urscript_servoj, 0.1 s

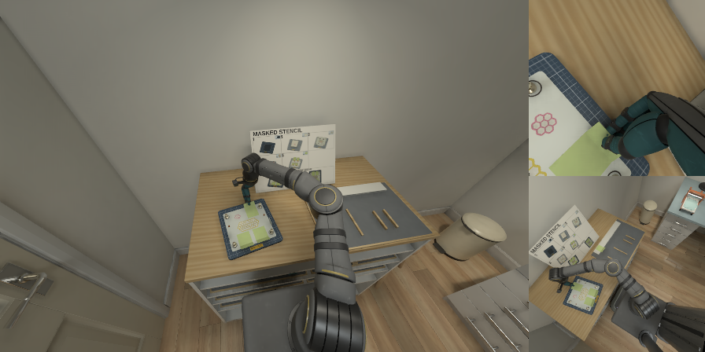R joints 26 74 76 70 112 -76 -154, 538 129 25, -53 -7 -84, 81 26 -53, 0, tips 13 33 104, 17 45 105, 3 44 106. Torso joints 582. Base. Camera 22 145 660, 73 -13 -68, -17 -99 0
servoj([0.4495, 1.2984, 1.3335, 1.2282, 1.9465, -1.3349, -2.6803])
rq_move(255)
set_thumb([0.013, 0.033, 0.104])
set_index([0.017, 0.045, 0.105])
set_middle([0.003, 0.044, 0.106])
set_torso([0.582])
set_base([0.000, 0.000, 0.0000])

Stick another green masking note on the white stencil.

servoj([0.4191, 1.3013, 1.3359, 1.1711, 1.9515, -1.3553, -2.7031])
rq_move(247)
set_thumb([0.013, 0.031, 0.104])
set_index([0.017, 0.048, 0.105])
set_middle([0.003, 0.047, 0.106])
